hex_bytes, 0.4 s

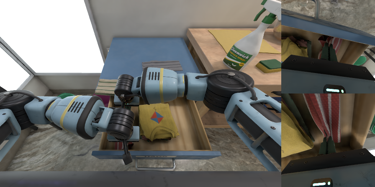R -67 512 303, -5 99 15, -100 -5 -1, 4. L -66 511 135, -5 100 4, -100 -5 -1, 3. Base. Head 0 52. Camera 570, 0 79 62, 100 0 0

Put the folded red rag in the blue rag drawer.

80B7BC8378117FF800F838007C6837814801803F5C800800800800800
